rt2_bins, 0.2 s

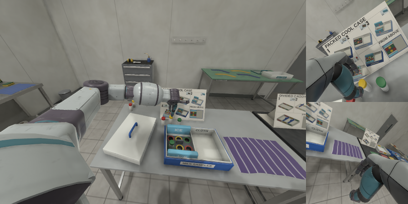R 460 -424 232, 1 0 -100, 100 0 1, 60, tips 22 18 153, 30 98 155, 6 98 155. L 783 356 140, 0 0 -100, -84 -55 0, 50, tips 21 -23 153, 30 -93 155, 5 -94 155. Base. Head 39 34. Camera 150 56 699, 65 52 -56, 63 -78 0

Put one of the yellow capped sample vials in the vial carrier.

0 128 128 128 128 128 128 127 128 128 128 128 128 128 128 128 128 128 128 119 128 128 128 147 128 128 128 128 128 128 128 128 128 128 128 128 128 128
